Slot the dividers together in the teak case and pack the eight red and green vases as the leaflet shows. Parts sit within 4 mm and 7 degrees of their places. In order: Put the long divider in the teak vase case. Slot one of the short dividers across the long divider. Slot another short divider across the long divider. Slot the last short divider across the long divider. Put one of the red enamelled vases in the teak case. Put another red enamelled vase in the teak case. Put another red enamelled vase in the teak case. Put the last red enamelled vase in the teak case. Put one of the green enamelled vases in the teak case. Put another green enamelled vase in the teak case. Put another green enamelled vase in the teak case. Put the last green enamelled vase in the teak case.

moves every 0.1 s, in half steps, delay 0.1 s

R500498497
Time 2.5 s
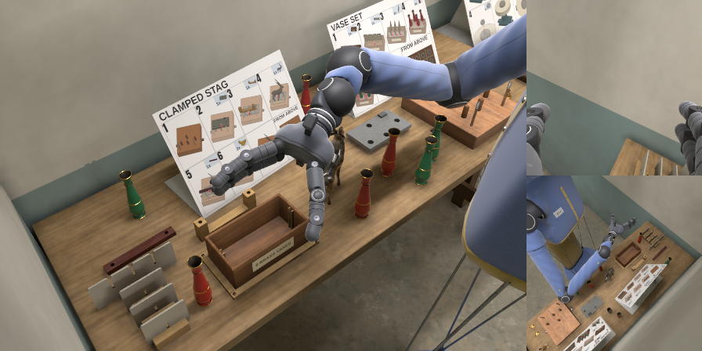C544 R490650382449522417414483548152t500408677i515590678m485590678e610682511

R500492497
R500478497e502480503
R501462494e502462503
R501454494e504454502
R502460496e506458501
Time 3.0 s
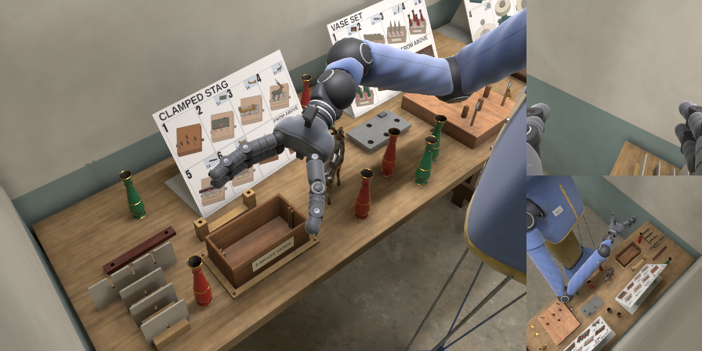C544 R490645382449522417414483548152t500408677i515590678m485590678e610678511

R500472497e507468502
Re505486504
hold
hold
hold
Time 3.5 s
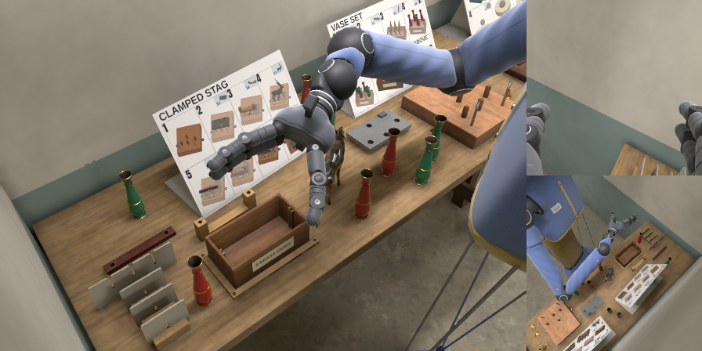C544 R490641382449522417414483548152t500408677i515590678m485590678e610672511

hold
B498501500
B492507500
B482516500
B472525500
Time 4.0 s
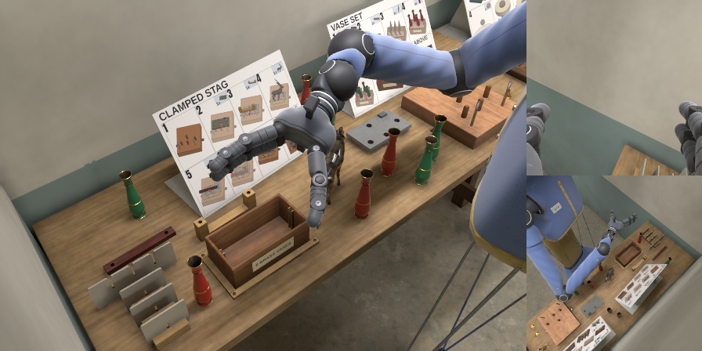C544 R491641380449522417414484548152t500408677i515590678m485590678e610672510

B463532500
B457537500
B454540500
B454541500
B456538500
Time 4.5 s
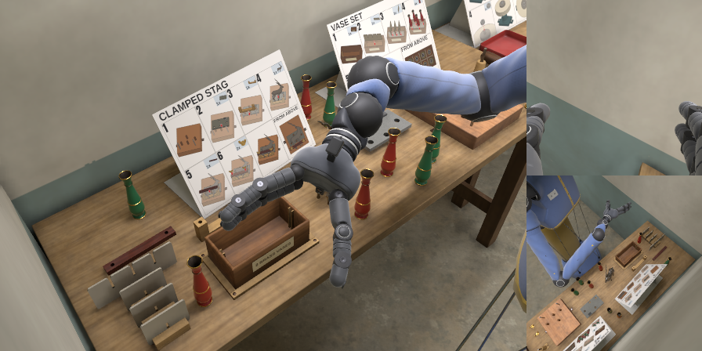C544 R498640351449522417414483548152t500408677i515590678m485590678e616672484

B462533500
B470527500
B479518499
B490508499
hold
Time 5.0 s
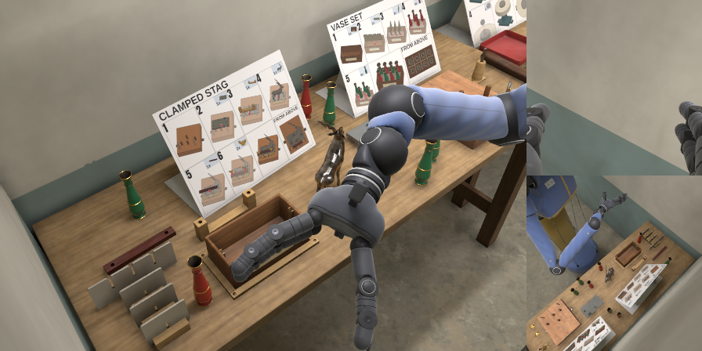C544 R503640331449522417414483548152t500408677i515590678m485590678e623672462

hold
hold
hold
hold
hold
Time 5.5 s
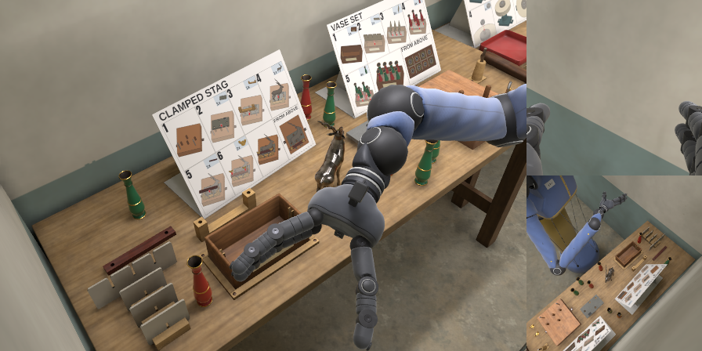C544 R503640331449522417414483548152t500408677i515590678m485590678e623672460

hold
hold
R497482500t500507500i500493500m500493500
R490462503504500502500t500512500i500488500m500488500
R474448515512498509500t500511500i500489500m500489500
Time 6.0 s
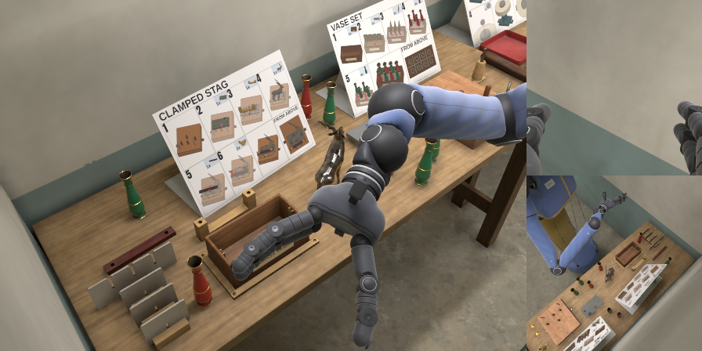C544 R502638332449522417414483548151t500412677i515586679m485586679e622672461

R457446530518494514500t500509499i500490499m500490499
R447454540524492519500t500507499i500489499m500489499
R442470543530490523500t500506500i500489500m500489500
R435488547536488528500t500506500i500488500m500488500
R429500549541486531500t500507500i500488500m500488500
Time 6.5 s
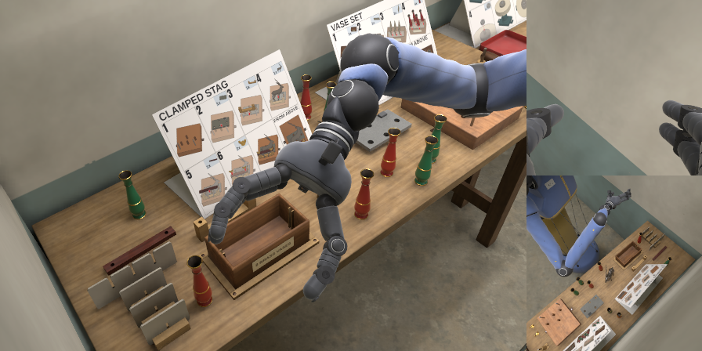C544 R490628341450530419416460537119t500426677i515568678m485568678e606658470

R427512550541484532500t500508500i500488500m500488500
R429520551541482532500t500508500i500488500m500488500
R430528550543482530500t500509500i500488500m500488500
R432532549543480530500t500509500i500488500m500488500
R432540546543478530500t500509500i500488500m500488500
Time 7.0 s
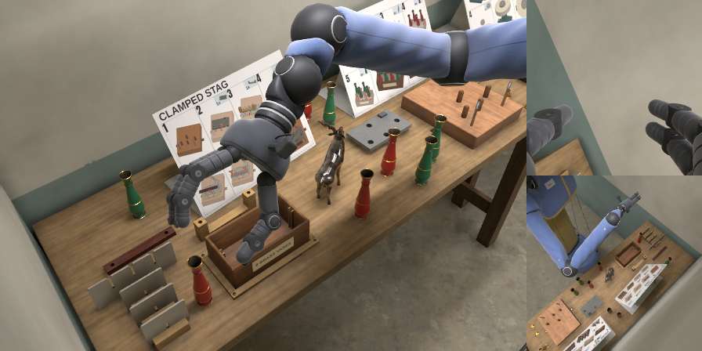C544 R470634356452545425430429502089t500438677i515550678m485550678e592641477

R434542545543476528500t500510500i500488500m500488500e459440516
R437546543543476528500t500509500i500488500m500488500e458438514
R438546544542474526500t500511500i500488500m500488500e459444508
R438550544542474526500t500512500i500488500m500488500e458452501
R440550543542472526500t500512500i500488500m500488500e458452497
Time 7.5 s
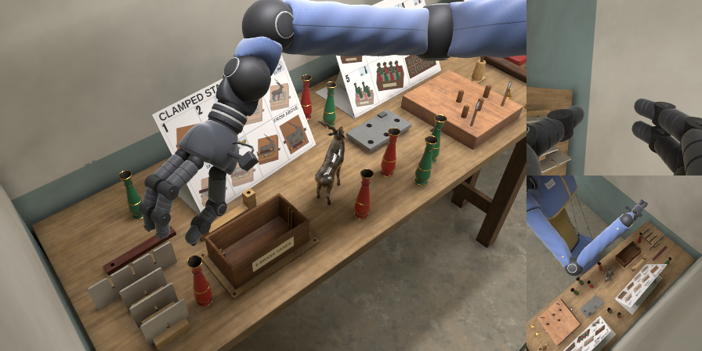C544 R453647369455559433455420459056t500453677i515532678m485532678e581627480

R440552540541470524500t500512500i500488500m500488500e456450495
R440554540540468523500t500512500i500490500m500490500
R440556540540468523500t500512500i500495500m500495500
R443556541540466520500t500512500i500496500m500496500
R444556539540466520500t500512500i500498500m500498500
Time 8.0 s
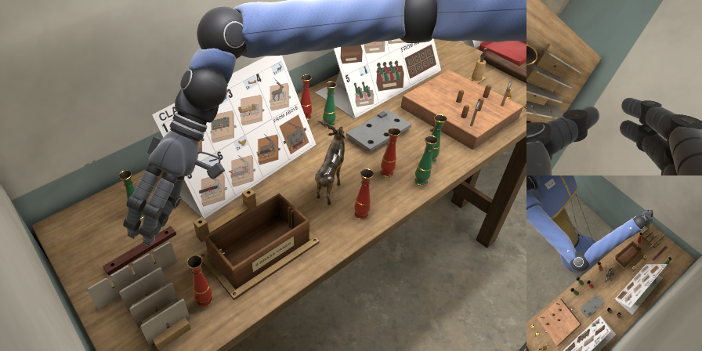C544 R436663381459572444490435425024t500472677i515518678m485518678e569614478

R445556537540464520500t500506498i500493498m500493498
R446562538539464518500t500503500i500499500m500499500
R448562537538462517500t500505499i500497499m500497499
R451566535538462514500t500512496i500493497m500493497
R454568532538462514500t500501500i500501500m500501500
